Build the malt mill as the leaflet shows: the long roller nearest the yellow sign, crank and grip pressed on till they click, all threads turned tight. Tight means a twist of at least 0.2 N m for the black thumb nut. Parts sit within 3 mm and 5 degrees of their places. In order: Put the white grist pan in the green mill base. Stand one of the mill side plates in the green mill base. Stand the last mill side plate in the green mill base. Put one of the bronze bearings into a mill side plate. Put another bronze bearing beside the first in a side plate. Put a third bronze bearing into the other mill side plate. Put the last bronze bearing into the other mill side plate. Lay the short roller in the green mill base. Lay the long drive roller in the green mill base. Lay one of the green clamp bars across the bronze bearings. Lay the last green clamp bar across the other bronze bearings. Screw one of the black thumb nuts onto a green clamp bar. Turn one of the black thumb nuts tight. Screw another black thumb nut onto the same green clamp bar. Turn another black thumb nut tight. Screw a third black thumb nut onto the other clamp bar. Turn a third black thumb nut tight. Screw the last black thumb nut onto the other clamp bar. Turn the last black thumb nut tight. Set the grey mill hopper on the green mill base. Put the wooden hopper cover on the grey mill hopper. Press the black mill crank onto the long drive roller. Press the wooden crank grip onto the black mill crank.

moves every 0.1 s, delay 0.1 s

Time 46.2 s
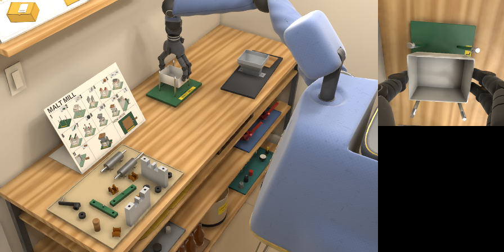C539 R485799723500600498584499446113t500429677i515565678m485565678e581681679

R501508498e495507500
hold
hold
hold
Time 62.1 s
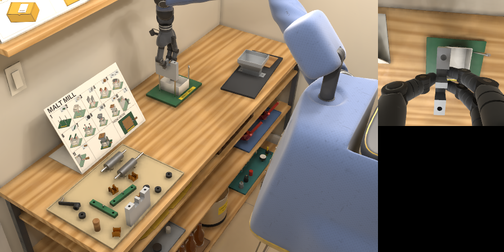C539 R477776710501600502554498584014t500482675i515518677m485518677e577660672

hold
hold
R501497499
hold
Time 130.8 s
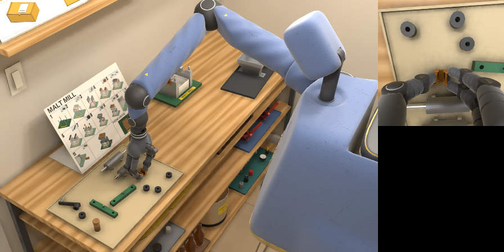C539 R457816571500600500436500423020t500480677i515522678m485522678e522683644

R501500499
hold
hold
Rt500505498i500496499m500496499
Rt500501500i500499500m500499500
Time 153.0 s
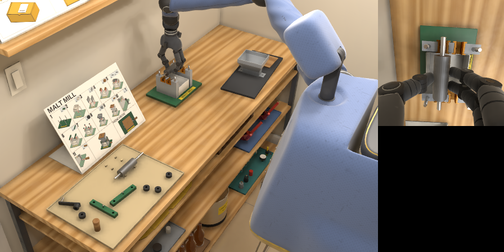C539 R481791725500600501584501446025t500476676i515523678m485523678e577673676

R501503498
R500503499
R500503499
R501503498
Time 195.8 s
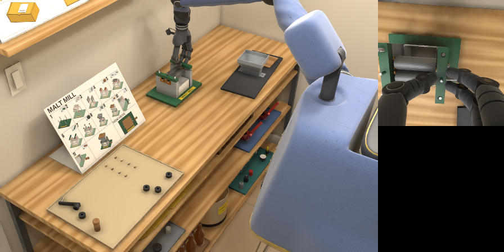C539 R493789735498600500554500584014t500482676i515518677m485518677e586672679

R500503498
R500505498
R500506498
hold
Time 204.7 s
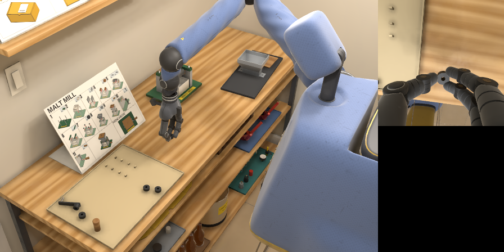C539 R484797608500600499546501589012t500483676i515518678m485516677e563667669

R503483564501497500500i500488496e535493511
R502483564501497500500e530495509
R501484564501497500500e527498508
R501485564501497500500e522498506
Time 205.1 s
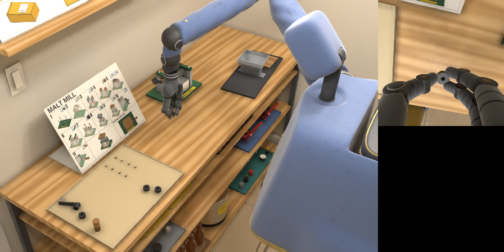C539 R485790637500600499541501591011t500483676i515518678m485516677e580664674

R502486564501497500500e517498504
R502486565501496500500
R502487565502496500500
R502488565502497500500
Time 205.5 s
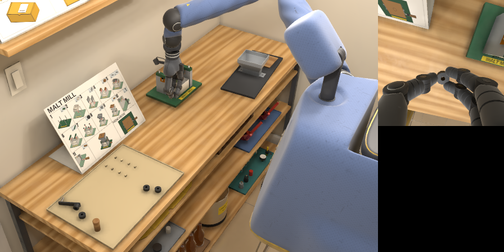C539 R485784666500600498536502593011t500483676i515518678m485516677e589663676

R501489563501497500500
R502494556501497500500e494501499
R501498546502498500500
R500501529502499500500
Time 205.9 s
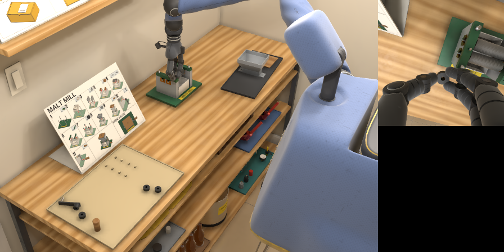C539 R486781694500600498532502595011t500483676i515518678m485516677e590663677

R500503514502499500500
R500503505t500510497i500490497m500494498
Rt500508497i500492497m500495498
hold
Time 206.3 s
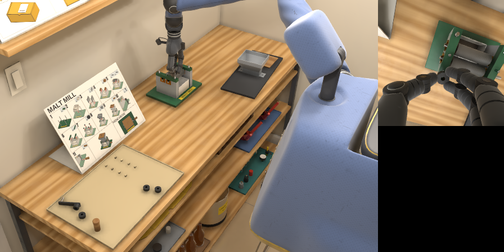C539 R486782703500600499530501595012t500483676i515518678m485516678e588664677

Rt500508497
Rm500495499
hold
hold
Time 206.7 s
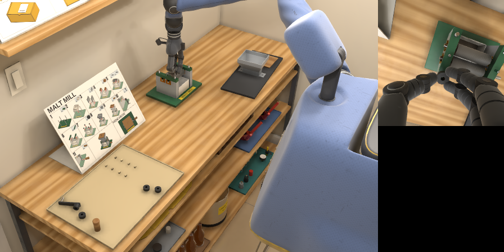C539 R486783703500600500530500595012t500482676i515518678m485516678e588664677

hold
R501498498t500507497i500493497
Rm500496498
hold
R500498498
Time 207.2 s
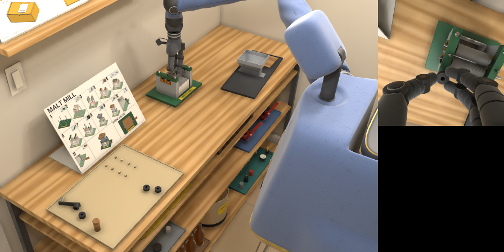C539 R486783703500600500530500595012t500482676i515518678m485516678e588664677

hold
Rt500508497i500492497m500495498
R501499499
R501501499499500500500
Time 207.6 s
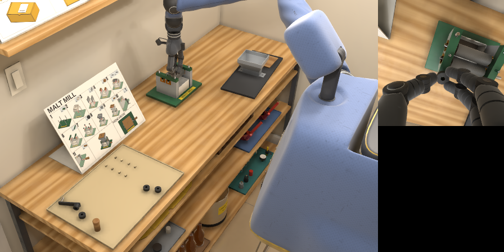C539 R486783703500600500530500595012t500482676i515518678m485516678e588664677

R502503499
R501504499500500501500
R501504499
R501504499
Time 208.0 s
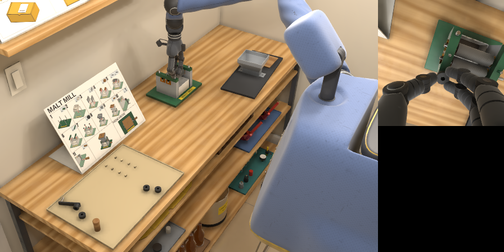C539 R486785703499600499530501595012t500482676i515518678m485516677e589665677

R500504498
R500504498
R500502498
R500500498t500510496i500491497m500494498
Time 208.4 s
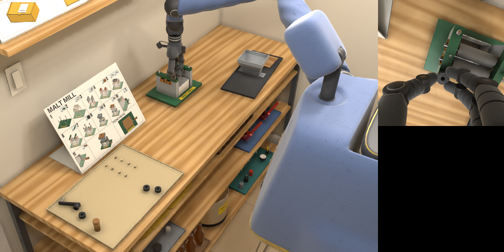C539 R486787703499600499530501595012t500482676i515518677m485516677e589666678

Rt500511496i500490497m500493498
Rt500512495i500489496m500492498
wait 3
R500500498500507500500
R499500498500526500500
R499500498499543500500
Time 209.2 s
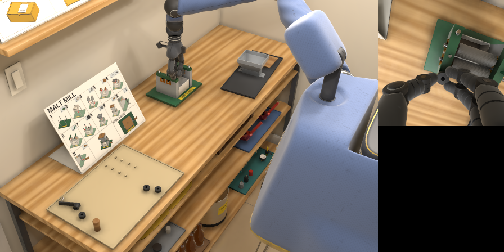C539 R486787703499600500534501594012t500483676i515518677m485516677e588667678

R499500498499549500500e498514503
R499499499499549500500
R499499499500549500500
R500500499500550500500
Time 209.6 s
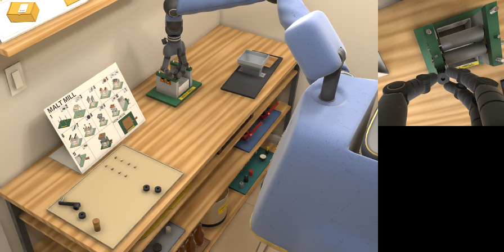C539 R485787704499600499585501552012t500483676i515518677m485516678e589671679

R500500499499550500500
R500500499499549500500e500513503
R500499499500549500500
R501499499500549500500
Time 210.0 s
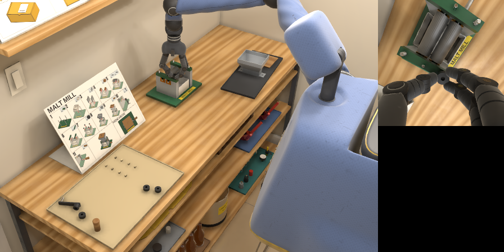C539 R485787704499600499598501481012t500483676i515518677m485516677e590676680

R501500499500550500500e500511502
R502499499499550500500
R502499499499549500500
R502500499500549500500
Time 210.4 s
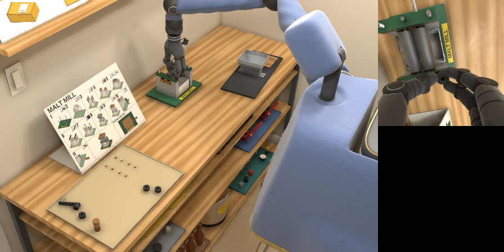C539 R486787705499600499559500420012t500482676i515517677m485516677e591680681

R502499498500549500500
R502499498500549500500e497508501
R502499498500549499500
R502499498499550500500
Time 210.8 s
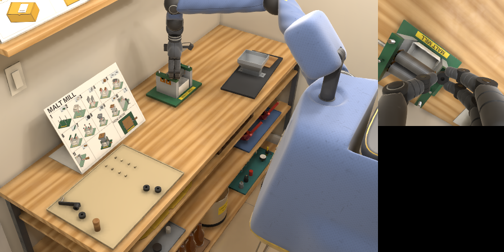C539 R486787705499600500490500400012t500482676i515517677m485516677e592684682

R502499497499550500500
R502499497500549500500e498508501
R502499497500547499500
R502499496499547500500e497503500
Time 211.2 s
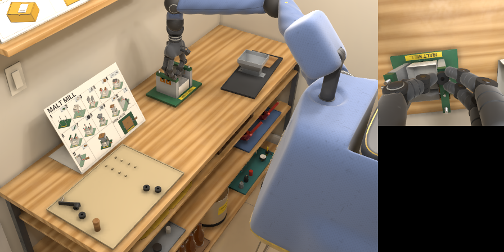C539 R487787705499600500426499433012t500482676i515517677m485516677e593687683

R502499496499547500500e499502500
R502499496499546500500e498502500
R501499496499546500500e497503500
R501499496500547500500e496503500
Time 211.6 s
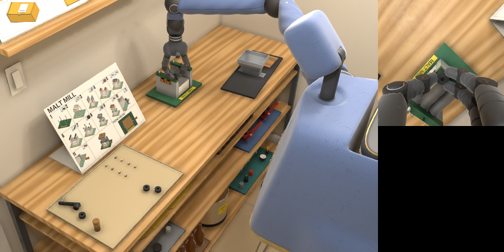C539 R487787704499600499400499498012t500482676i515517677m485516678e593688683

R500499496500547499500e496501499
R500499496499547500500e494501499
R500499496499546500500e498504500
R500499496499546500500e497504500
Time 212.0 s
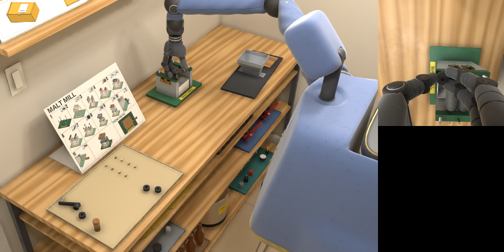C539 R487787704500600500423500563012t500482676i515517677m485516678e593687683

R499499497499544500500e497504500
R500499497500528500500
R500499497
hold
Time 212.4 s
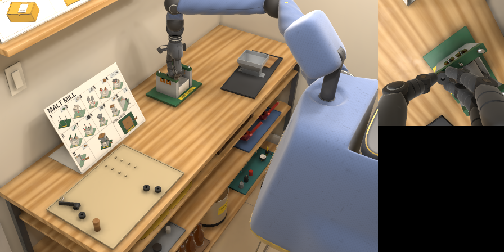C539 R487787703499600500471500596012t500483676i515517677m485516678e593688683

hold
R501498499500500500500
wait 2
R500498498
Rt500507497i500494498m500495498
Rt500501500i500499500m500499500e497498499
R500498497t500499500i500501500m500501500
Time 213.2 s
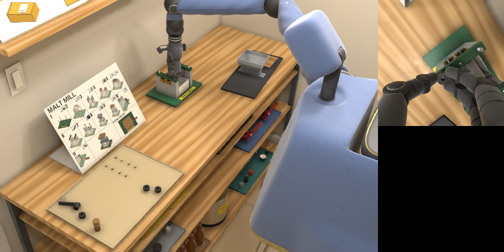C539 R487787703500600500472500596012t500482676i515517677m485516678e593688683

R500498497499499500500t500498500i500502500m500503500
R500499498t500496500i500503500m500503500
R500499499500500500500t500495500i500504500m500505500
Rt500496500i500505500m500506500
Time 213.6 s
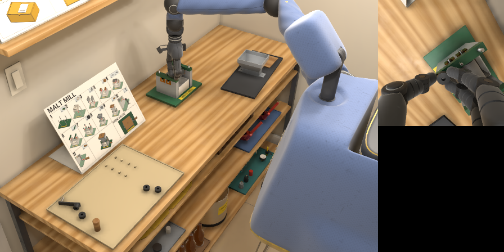C539 R487787703500600499471501596018t500480676i515520678m485519678e592687683

R501498498t500497500i500503500
R501498498500493500500i500501500m500502500
R501498499500475500500e498497499
R501498500501459500500m500499500
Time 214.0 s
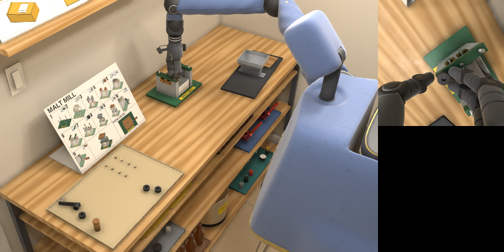C539 R487787703500600499467501594027t500475676i515524678m485525678e592687683

R502498500501453500500e496492498
R502498499500453500500
R501498500500453500500
R500498500500453501500e496494498
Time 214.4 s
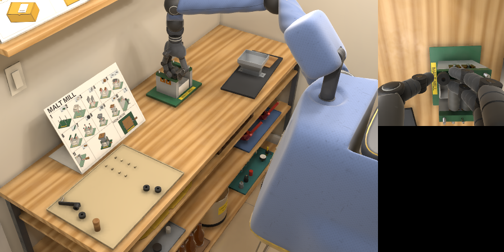C539 R487787703500600499416500555027t500475676i515524678m485524678e592683682

R500498500500453501500
R501498500501453500500
R500498500501453500500
R499498500501452500500e494491497
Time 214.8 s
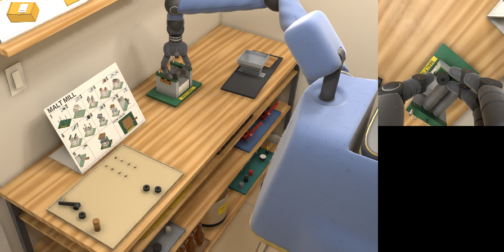C539 R487787704500600499401500487026t500475676i515524678m485524678e592680682

R499498500501451500500
R499497499501451500500
R500499499500451500500e495493497
R500498499500451500500
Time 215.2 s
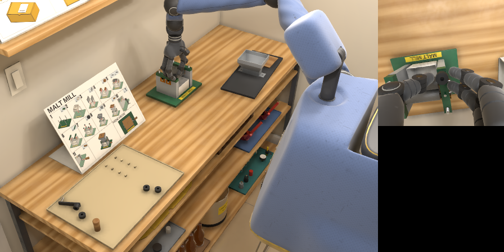C539 R486787705500600500436500423026t500475676i515524678m485524678e590676680

R498497499501451501500
R499498498501451501500e493490496
R499498498501451500500
R499497498501451500500
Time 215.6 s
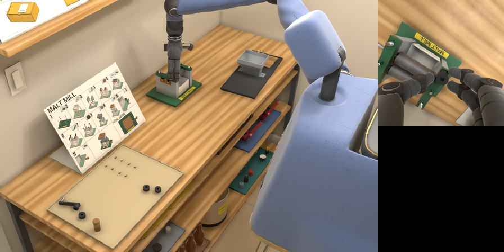C539 R486788705499600500505500400026t500475676i515524678m485524678e589671679

R499499498500451500500
R499498498500451500500e492490495
R499498497501451501500
R500498496501451501500
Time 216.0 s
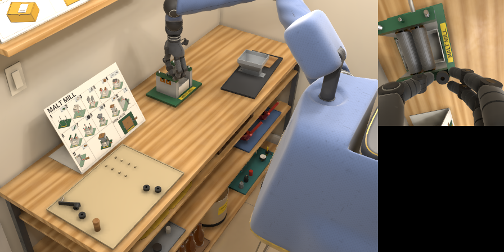C539 R485788705500600499571500430026t500475676i515524678m485524678e587665677

R501498497501450500500e491488493
R500498498500449500500
R499497497500449500500
R501498497501449501500e491487493
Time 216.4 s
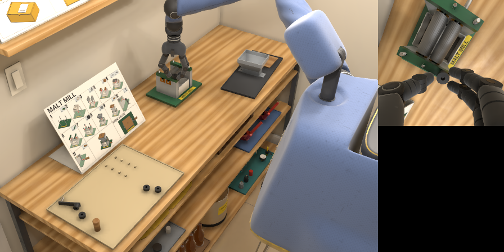C539 R485787704500600499600500498027t500475676i515524678m485524678e584659674

R502498497501450501500
R502498497500452500500e494495496
R502498497500453500500e497503500
R502499498501453500500e498504501
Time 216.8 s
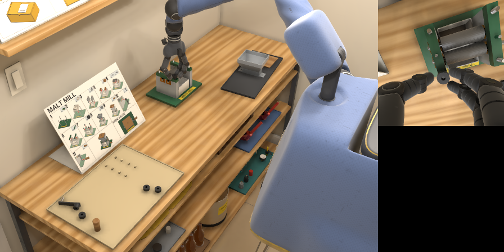C539 R486787703499600499574501567027t500475676i515524678m485524678e583653671

R501498499501458500500e498504501
R501498498500475500500
hold
R500498498500499500500
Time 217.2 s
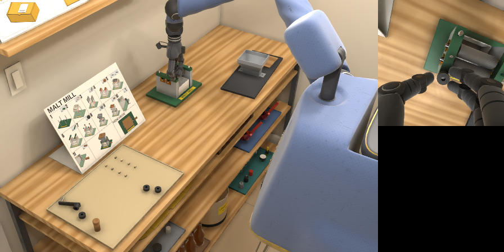C539 R486787703500600499526501597027t500475676i515524678m485524678e583653671

R500498499
hold
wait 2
Rt500504500i500495500m500496500
Re500510504
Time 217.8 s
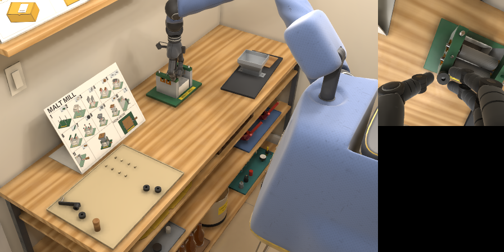C539 R486787703500600499525501597026t500475676i515524678m485524678e583653671

Rt500504500i500495500m500496500
Rt500504500i500499500m500501500
R500498498t500504500i500501500m500501500
Rt500501499i500497499m500498499
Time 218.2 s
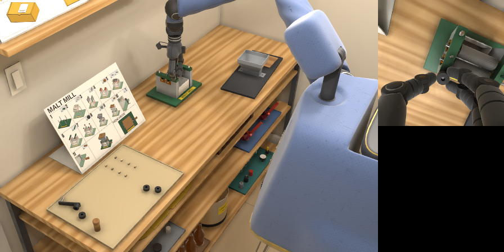C539 R486787703500600499525501597018t500480676i515521678m485521678e584655672

Rt500504498i500493498m500494498
hold
R500498499500513500500m500495499
R499498498500534500500t500505498i500494498m500495499
R499498499500547500500t500507497i500493497m500494498
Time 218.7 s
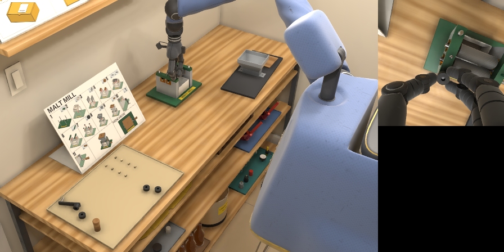C539 R486787703500600499532501595015t500482675i515519678m485519677e584655672

R499499499500551500500t500508497i500492497m500493498
R500498499499551500500t500510497i500491497m500492498
R500498499499551500500i500491497e501517506
R500498499500551500500t500510496i500490497
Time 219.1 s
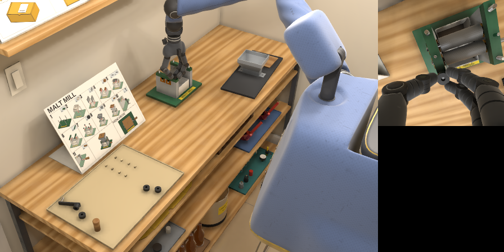C539 R485788704499600499587501548013t500483675i515518677m485518677e587663676

R500498499500550499500
R501498499499550499500m500492497
R501498499500551500500e499515504
R501498499500551500500
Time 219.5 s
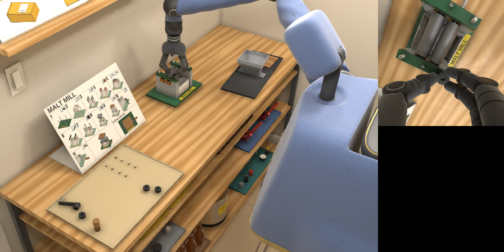C539 R485788704499600499597500474012t500482676i515518677m485517677e588669678

R501498499500550500500
R501498499500549500500e498513503
R502498498499548500500
R502498498499548500500
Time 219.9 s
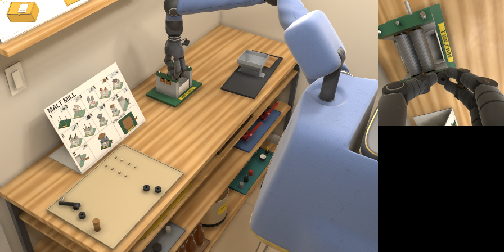C539 R486788705499600500552500415012t500482676i515517677m485517677e590674680

R502498498499549499500e497511502
R502498498500549499500
R502498498500548499500
R502498498499548500500
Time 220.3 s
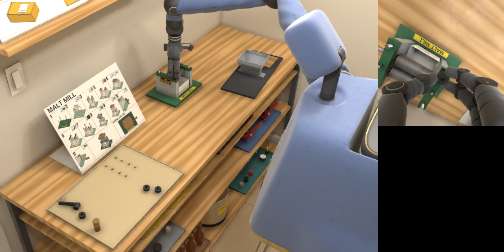C539 R486788705500600500482500402012t500482676i515517677m485517677e591678681

R502498497499548500500e500511502
R502498497500548500500
R501498496500549500500
R501498496499549500500e497509501
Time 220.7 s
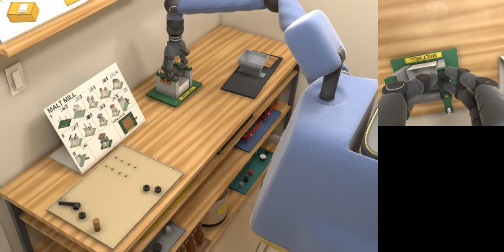C539 R487788705499600500421499438012t500482675i515517677m485517677e592682682

R501498497499548500500
R501497496500548499500
R501497496500548499500
R500498496499548500500e498509501
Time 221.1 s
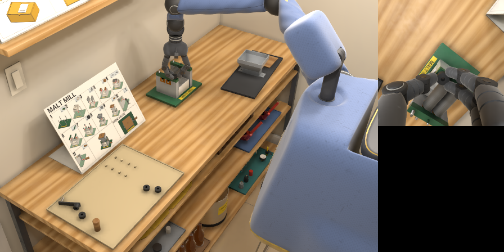C539 R487788704500600500400500508012t500482675i515517678m485517677e592685683

R500497496500547500500e499507501
R500497497500546500500e497504500
R499498497500546500500e497501499
R499497497500542500500
